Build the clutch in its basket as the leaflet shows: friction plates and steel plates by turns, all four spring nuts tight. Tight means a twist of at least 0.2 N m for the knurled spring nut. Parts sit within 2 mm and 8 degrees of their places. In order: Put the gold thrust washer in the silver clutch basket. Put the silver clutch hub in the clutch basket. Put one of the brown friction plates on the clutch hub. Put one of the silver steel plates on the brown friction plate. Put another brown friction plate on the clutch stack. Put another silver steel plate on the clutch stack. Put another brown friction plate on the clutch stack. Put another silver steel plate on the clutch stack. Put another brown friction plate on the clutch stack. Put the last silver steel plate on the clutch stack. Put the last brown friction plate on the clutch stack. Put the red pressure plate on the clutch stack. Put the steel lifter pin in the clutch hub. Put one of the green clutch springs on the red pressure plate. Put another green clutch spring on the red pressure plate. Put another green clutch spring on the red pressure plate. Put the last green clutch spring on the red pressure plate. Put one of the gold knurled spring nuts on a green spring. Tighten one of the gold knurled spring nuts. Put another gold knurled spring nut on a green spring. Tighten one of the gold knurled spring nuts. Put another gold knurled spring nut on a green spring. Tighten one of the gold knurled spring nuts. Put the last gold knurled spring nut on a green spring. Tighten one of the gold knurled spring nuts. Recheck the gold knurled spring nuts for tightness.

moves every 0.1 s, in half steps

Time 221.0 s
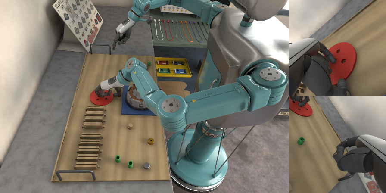C546 R484646484500600499411500454000t533578595i529610622m505540564e559601546 L472673411492600504598507519027t516482606i516424607m506457571e533621348

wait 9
Lt500498500i500502500
Lt500501500i500501500
Li500499500
Lt500502500i500498500
Lt500502501i500497501
hold
L500504500t500502501
Lt500503501
hold
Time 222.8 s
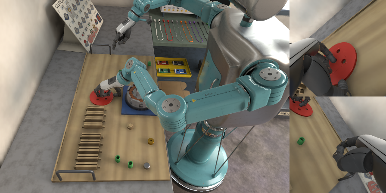C546 R484646484500600499411500454000t533578595i529610622m505540564e559601546 L472673411492600504598507519029t516483607i516421608m506457571e533621348

L500506500500500497500
L500506500502500496500
Lt500503501
hold
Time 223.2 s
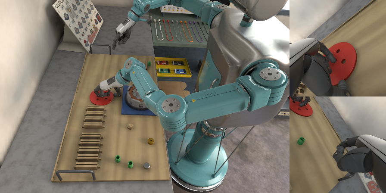C546 R484646484500600499411500454000t533578595i529610622m505540564e559601546 L472673411494600505598505519030t516484607i516421608m506457571e533621348

Lt500503500
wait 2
Li499500500
hold
L502508499
Lt500503500
Lt501497499i501505499m500500504
Lt501496499
hold
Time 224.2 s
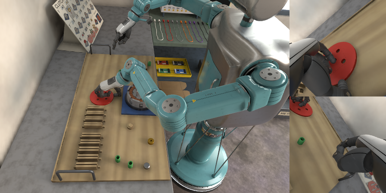C546 R485646484500600499411500454000t533578595i529610622m505540564e559601546 L472673411494600505598505519027t516482606i516424608m506457574e533621348

Lt500498500
Lt500497500i500504499m500500498
L500508500m500500497
Lt500496499
Lm500500498
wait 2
L497502500
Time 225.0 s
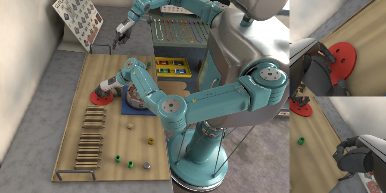C546 R485646484500600499411500454000t533578595i529610622m505540564e559601546 L472673411494600505598505519026t516481606i516424607m506457571e533621348

hold
L499498498
L499494498
L499494498
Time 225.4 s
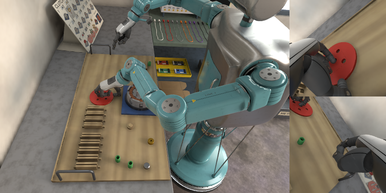C546 R484646484500600499411500454000t533578595i529610622m505540564e559601546 L472673411494600505598505519026t516481606i516424608m506457571e533621348

L500494500i501506499m500500499
hold
L500496500t500496499i501507498m500500498
Lt501494499i501505499
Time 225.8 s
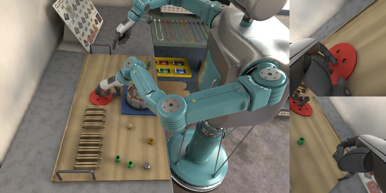C546 R484646484500600499411500454000t533578595i529610622m505540564e559601546 L472672411494600505598505519021t516479606i517429607m506457570e533620348

Lt501494499i501504499m500499498
Lt500504501i500499501m500500502
Lt500500502i500503502m500500506
Lt500499501
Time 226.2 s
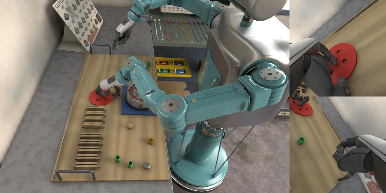C546 R484646484500600499411500454000t533578595i529610622m505540564e559601546 L472672411494600505598505519017t517477607i517433608m506457573e533620348

L500500500i500504500
Lt501496500i501505500
Lt501496500i501505500
Li500505500
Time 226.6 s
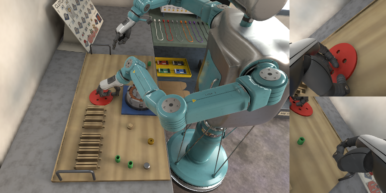C546 R484646484500600499411500454000t533578595i529610622m505540564e559601546 L472672411494600505598505519010t517472607i518438608m506457574e533620348

Lt500497500i500505500
Lt500497500i500505500
Lt500497500i501505500
Lt500496500i501505500
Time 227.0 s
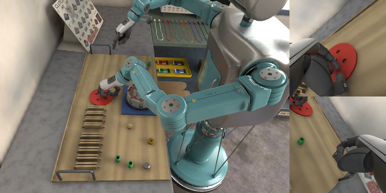C546 R484646484500600499411500454000t533578595i529610622m505540564e559601546 L472672411494600505598505519002t518468607i519444608m506457574e533620348

Lt500496500i501505500
Lt500496500i500504500
Lt500496500
L500494500t500496500
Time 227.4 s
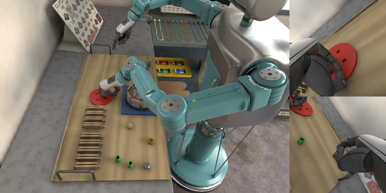C546 R484646484500600499411500454000t533578595i529610622m505540564e559601546 L472672411494600504598505519000t518463607i519448608m506457574e533620348

L497488500
L489480499499500498500t500495499
L480474498496500495500t500499499i500502499
L473472496495500494500t501494496i502507496m500500498
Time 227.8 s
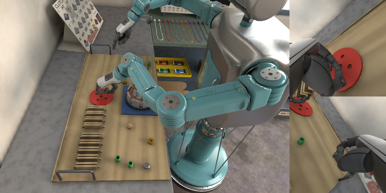C546 R484646484500600499411500454000t533578595i529610622m505540564e559601546 L469667410496600503598503519000t518461607i519449608m506457574e532618349

L468474495495500494500t501497497i501505497m500500497
L471480495495500494500t500498499i499502499m500500497
L480486498m500500497
L492492499499500498500i500502499m500500497
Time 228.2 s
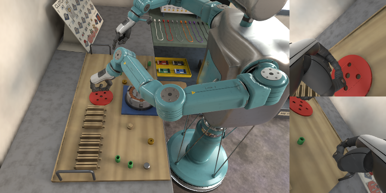C546 R484646484500600499411500454000t533578595i529610622m505540564e559601546 L464663409500600500598500518000t517461606i519449608m506456570e530614353

L497498500m500500497
Lt500498499i500501499
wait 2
Lt500503503i499493504m500500503
Lt500524516i497475511m499493523
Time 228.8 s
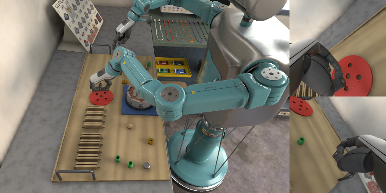C546 R484646484500600499411500454000t533578595i529610622m505540564e559601546 L464663409500600500598500518000t517461607i519448609m506456569e530614353

Lt499553514i498441507m497462544
Lt498566498i499438498m497433539
Lt498550488i505449488m498423515
Lm501448496
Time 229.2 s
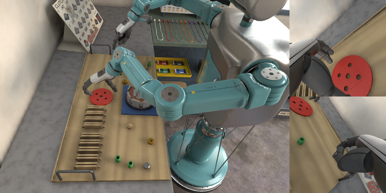C546 R484646484500600499411500454000t533578595i529610622m505540564e559601546 L464663409500600500598500518096t516526615i517381613m503395616e530614353

Lt500509492i504490494
Lm501492496
Lt500499501i500503503m500500502
Lt499490508i500509508m500507507
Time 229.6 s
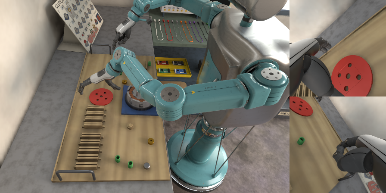C546 R484646484500600499411500454000t533578595i529610622m505540564e559601546 L464663409500600500598500518096t516535608i521371608m504371609e530614353

Lt500488510i500512510m500511510
Lt500491507i500505504m500504504
Lt500496501i500504501m500501499
Lt500504496i500504502m500505502
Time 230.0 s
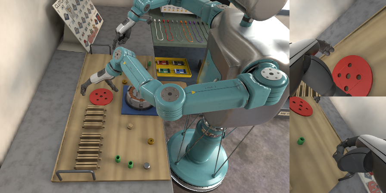C546 R484646484500600499411500454000t533578595i529610622m505540564e559601546 L464663409500600500598500518096t515524617i521381616m504378616e530614353

Lt500503497i500504503m500505504
Lt500501499m500504503
Lt500498502m500502502
Lt500496503
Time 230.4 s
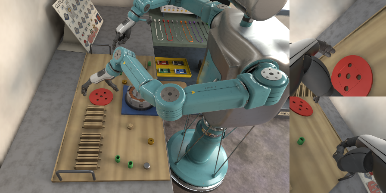C546 R484646484500600499411500454000t533578595i529610622m505540564e559601546 L464663409500600500598500518096t515526615i521384618m504383619e530614353

Lt500493503i500505502m500503501
Lt500500499i501500500m500501500
Lt501500500i500499499m500499499
Lm500499500
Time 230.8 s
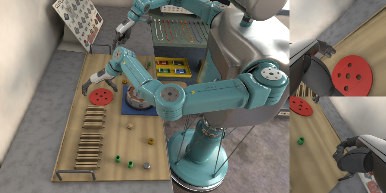C546 R484646484500600499411500454000t533578595i529610622m505540564e559601546 L464663409500600500598500518096t515522617i521386619m504385620e530614353

Lm500499500
Lt499500500
Lt499500500
Lt499498501i500500501m500502502
L500508500t500499501i500499500m500501500
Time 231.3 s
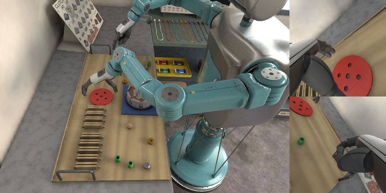C546 R484646484500600499411500454000t533578595i529610622m505540564e559601546 L464663409500600500598500518096t515521618i521384618m504385621e530614353

L500518500t500491503i500505502m500504501
L500526500500498500500t500498501i500502501m500501500
L500528500t500493502i500507502m500504501
L500522500t500486504i500511504m500506502
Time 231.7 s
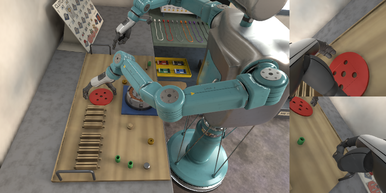C546 R484646484500600499411500454000t533578595i529610622m505540564e559601546 L464669409500600500598500519096t515515620i521390620m504388621e531616354

L500514500t501479505i500515505m500509502
Lt500508498i500494498m500498500
L499506498t501506498i500493497
Lt501503499i500496498m500496499
